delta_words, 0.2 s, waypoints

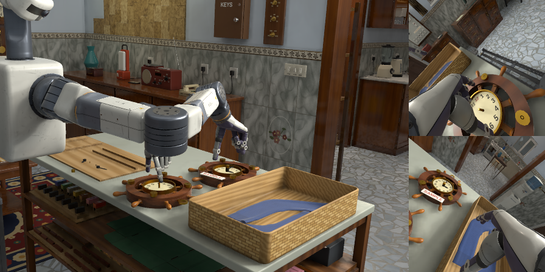R 90 397 1338, 0 100 0, 71 0 70, 96, tips 15 -13 123, 24 106 124, 7 106 126, -9 40 66, -21 39 59. L -156 517 1454, 0 100 0, -48 0 87, 71, tips 15 12 123, 16 -106 123, 6 -44 75, -10 -40 66, -21 -39 60. Base. Camera 599, 1 25 97, 100 -3 0

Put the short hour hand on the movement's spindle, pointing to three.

R left 1 up 1 tipaway 0t500500500i500500500m500500500r500500500l501500501 L left 44 away 47 ccw 6 open 1t500500500i500500500m500500500r500500500l500500500 B500500500
